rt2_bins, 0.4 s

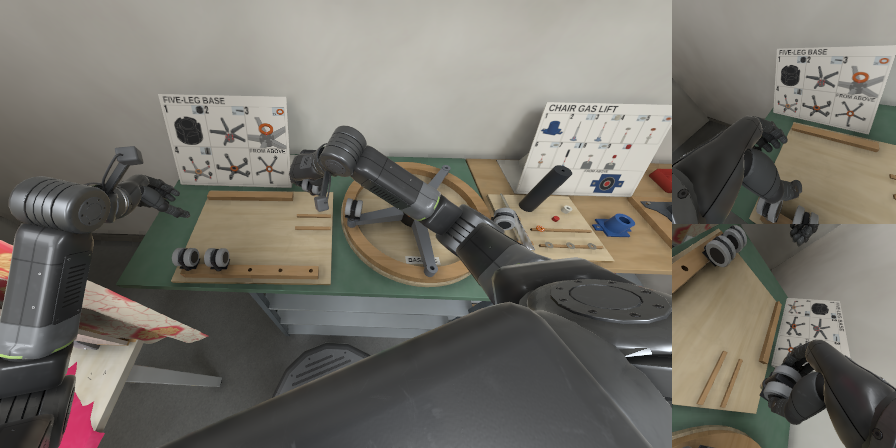R 524 -124 184, 34 -26 -91, 61 79 0, 39, tips 16 20 124, 20 74 125, 4 74 125, -12 73 121, -28 70 109. L 529 196 228, 16 -43 -89, -94 -34 0, 60, tips 15 -9 124, 21 -85 126, 4 -84 125, -12 -85 122, -28 -87 109. Base. Head -20 54. Camera 66 -25 649, 55 -20 -81, -34 -94 0

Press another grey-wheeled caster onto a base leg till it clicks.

0 160 58 125 128 128 105 190 127 128 128 128 128 128 128 128 128 128 128 128 128 128 128 128 128 128 128 128 128 95 128 128 128 128 128 128 128 128 128 128 128 128 128 128 128 128 128 128 128 128
